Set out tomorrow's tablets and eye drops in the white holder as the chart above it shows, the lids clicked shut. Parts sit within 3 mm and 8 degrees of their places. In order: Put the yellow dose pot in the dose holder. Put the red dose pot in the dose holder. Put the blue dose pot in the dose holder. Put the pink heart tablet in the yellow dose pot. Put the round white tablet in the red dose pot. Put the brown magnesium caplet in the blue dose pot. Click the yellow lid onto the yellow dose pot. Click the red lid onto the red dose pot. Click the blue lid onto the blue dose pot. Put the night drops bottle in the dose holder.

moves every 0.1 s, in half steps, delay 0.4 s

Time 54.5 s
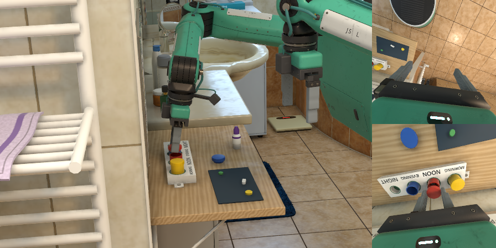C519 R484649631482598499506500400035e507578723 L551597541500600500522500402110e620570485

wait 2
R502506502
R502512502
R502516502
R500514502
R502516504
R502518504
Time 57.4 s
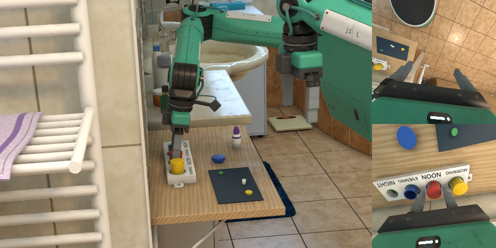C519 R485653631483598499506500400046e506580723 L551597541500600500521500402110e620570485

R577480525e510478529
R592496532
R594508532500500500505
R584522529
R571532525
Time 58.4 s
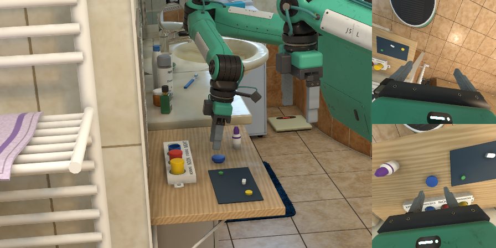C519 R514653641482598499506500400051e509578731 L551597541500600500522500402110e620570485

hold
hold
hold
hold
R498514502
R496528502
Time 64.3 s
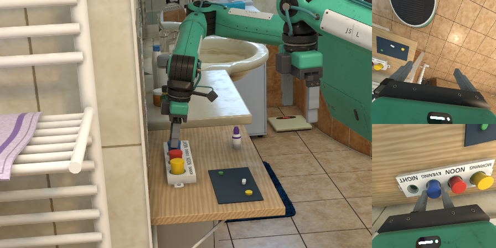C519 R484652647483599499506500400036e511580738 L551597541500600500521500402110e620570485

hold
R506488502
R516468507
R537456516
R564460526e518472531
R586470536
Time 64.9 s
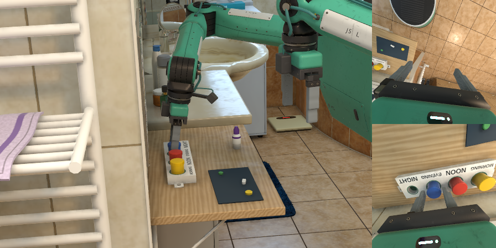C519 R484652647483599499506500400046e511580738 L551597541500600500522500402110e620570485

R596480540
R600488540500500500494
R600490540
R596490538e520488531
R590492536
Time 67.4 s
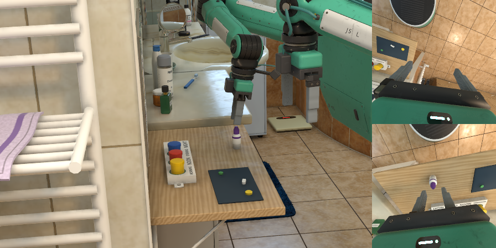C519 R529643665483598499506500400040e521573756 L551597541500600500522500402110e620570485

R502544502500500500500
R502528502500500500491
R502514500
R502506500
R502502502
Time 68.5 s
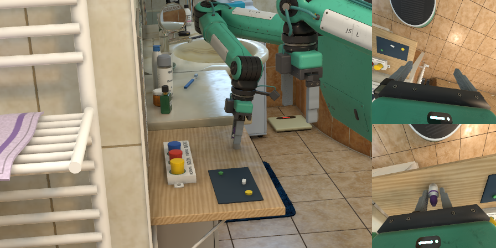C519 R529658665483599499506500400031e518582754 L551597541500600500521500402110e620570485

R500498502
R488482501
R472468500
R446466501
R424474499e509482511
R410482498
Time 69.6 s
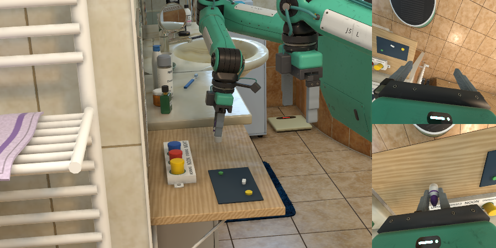C519 R510651664483599499506500400024e520578756 L551597541500600500522500402110e620570485

R442500500e491498483
R464504500
R482506501
hold
R502502502
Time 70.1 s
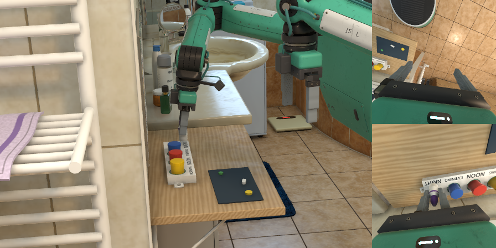C519 R486648663483599499506500400024e518578753 L551597541500600500521500402110e620570485

hold
hold
hold
hold
hold
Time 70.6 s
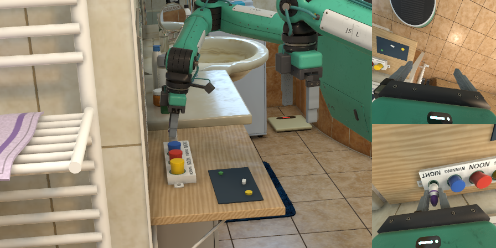C519 R483650663483598499506500400024e517579752 L551597541500600500521500402110e620570485

hold
R500504502
R500510502
R500514502
R502516500
R502522500
R502524502
R502516502
hold
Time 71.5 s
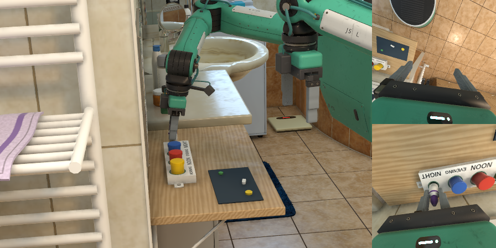C519 R482652663483599499506500400024e517580752 L551597541500600500522500402110e620570485

hold
R502500502500500500511
hold
hold
hold
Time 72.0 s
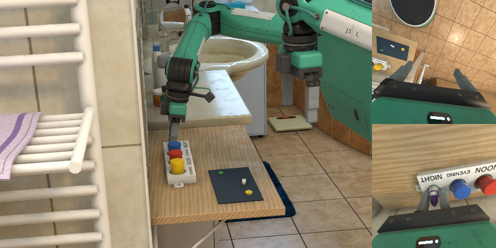C519 R482656663483598499506500400024e517582752 L551597541500600500521500402110e620570485

R502486500
R502464500
R502438500
R504416502
R524416504500500500540e513458509
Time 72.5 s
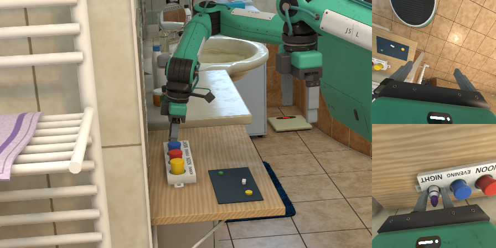C519 R482656663483599499506500400035e517582752 L551597541500600500522500402110e620570485

R558434504500500500540
R584458505500500500540
R596476506500500500522
R592490506
R578494505e508488505
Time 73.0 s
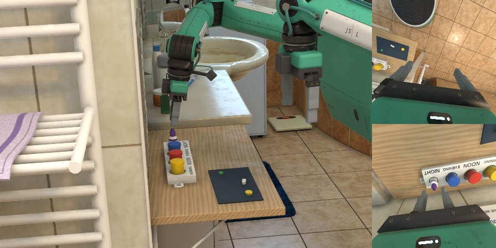C519 R488638663483598499506500400058e520573754 L551597541500600500521500402110e620570485

R558494504
R540496503
R524498504
R512498503
R506498502
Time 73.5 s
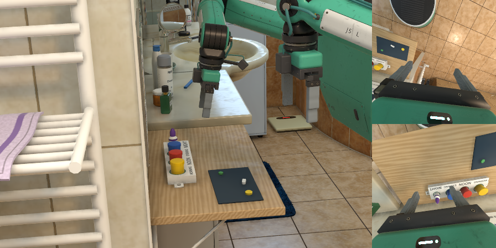C519 R509634665482598499506500400080e523570758 L551597541500600500522500402110e620570485

hold
hold
hold
hold
hold
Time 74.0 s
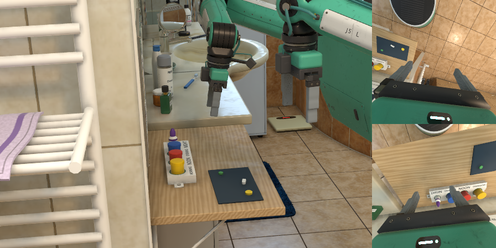C519 R512634665483598499506500400080e523570758 L551597541500600500521500402110e620570485

hold
hold
hold
hold
hold
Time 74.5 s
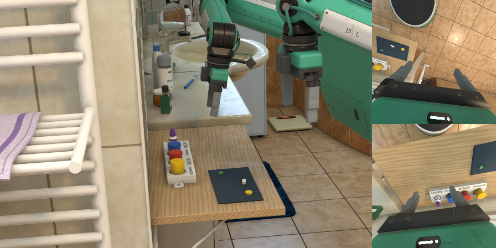C519 R512634665483599499506500400080e523570758 L551597541500600500521500402110e620570485

hold
hold
hold
hold
hold
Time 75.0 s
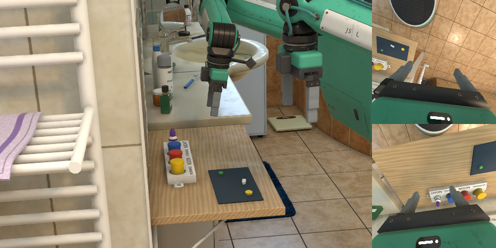C519 R512634665483599499506500400080e523570758 L551597541500600500521500402110e620570485

done
